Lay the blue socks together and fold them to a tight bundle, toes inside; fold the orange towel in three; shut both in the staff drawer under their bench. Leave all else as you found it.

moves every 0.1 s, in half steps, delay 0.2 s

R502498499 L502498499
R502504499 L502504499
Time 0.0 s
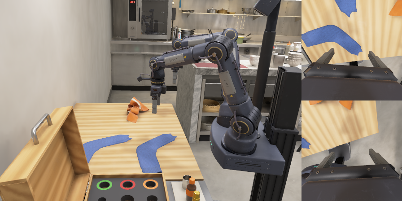C519 R543604644500600500516500599110e620532640 L511616548500600500516500599110e570533503

R502516499e498518501 L502518499e498518501
R504534498e500536500 L501534497e500536500
R503546497e498546501 L503546497e498546501
R501550497e496544502 L502550499e498544501
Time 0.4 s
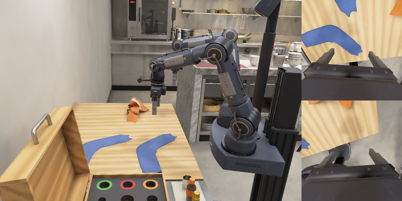C519 R543607644500600500516500599110e620533640 L511619548500600500516500599110e570534503

R502546499e496542502 L502546499e498542501
R502538499e498540501 L502538499e500540500
R502538499e498542501 L502538499e500542500
R502534499e500542500 L502534499e500542500
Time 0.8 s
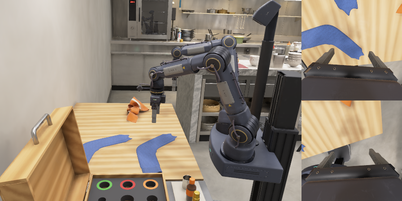C519 R543618644500600500516500599110e620543640 L511630548500600500516500599110e570544503

R502526499e502540499 L501526497e502538499
hold
hold
hold
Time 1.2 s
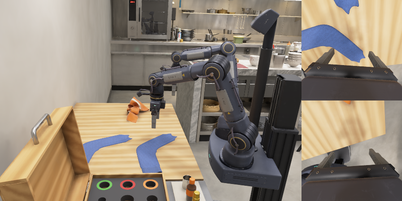C519 R543624644500600500516500599110e620552640 L511636548500600500516500599110e570552503

hold
hold
B501499502
B506493513
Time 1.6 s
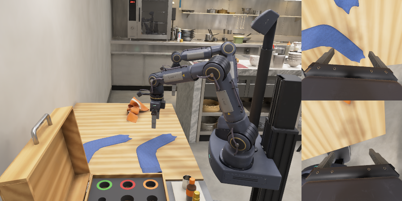C519 R543624644500600500516500599110e620552640 L511636548500600500516500599110e570553503

B515483531
B523475547
B528470557
B529469559
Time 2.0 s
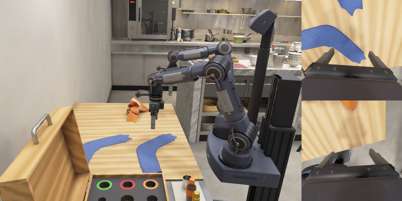C519 R534624643500600500510500599110e614552643 L509636546500600500510500599110e570553504

B525473551
B518481537
B509491519
hold
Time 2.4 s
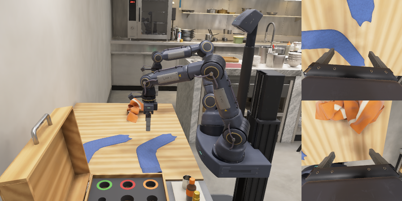C519 R510624641500600500494500600110e589552653 L501636540500600500494500600110e569553508

hold
hold
hold
hold
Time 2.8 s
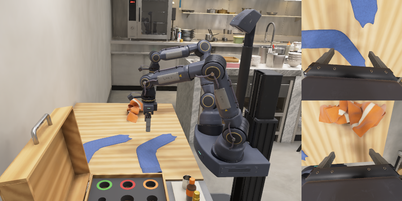C519 R508624639500600500492500600110e584552654 L501636539500600500492500600110e569553509

hold
R493502475500486500460 L484500483500500504460
R483508448500468500460 L462504465502502508460
R471514423501450502460 L439508444501504513460
